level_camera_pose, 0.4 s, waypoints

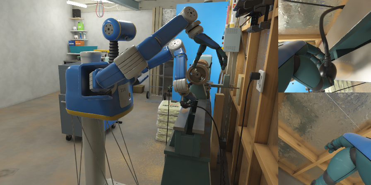R 297 88 863, 0 100 0, 93 0 -38, 96, tips 15 -12 123, 21 106 124, 4 106 125. L 301 379 1238, -18 75 63, -96 0 -28, 33, tips 11 -26 124, 25 -74 126, 3 -74 126. Base. Camera 1373, 0 24 97, 100 -1 0
R574522466500600500593500462096t500500500i500500500m500500500 L575595559482575563404500472033t500500500i500500500m500500500 B500500500

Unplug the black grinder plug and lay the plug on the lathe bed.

L575595559482575563404500472019t512452475i495532488m501520493 B500499500
